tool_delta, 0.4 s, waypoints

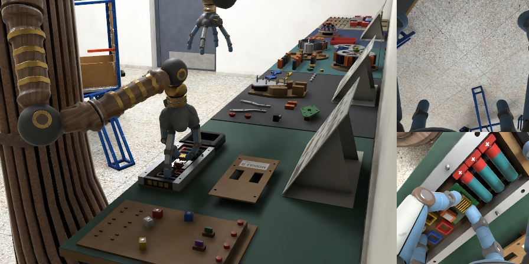R -57 583 1365, 7 99 10, 92 -2 -39, 15, tips 0 -17 178, 116 0 177, 0 18 179, -116 0 177. L 52 403 2316, 0 100 0, -35 0 -94, 195, tips 0 110 179, 110 0 179, 0 -110 179, -110 0 179. Base. Camera 619, 0 35 94, 100 1 0

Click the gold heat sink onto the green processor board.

R501501496500501500485t500506496i500500500m500491495r500500500 L500500500500500500500 B500500500
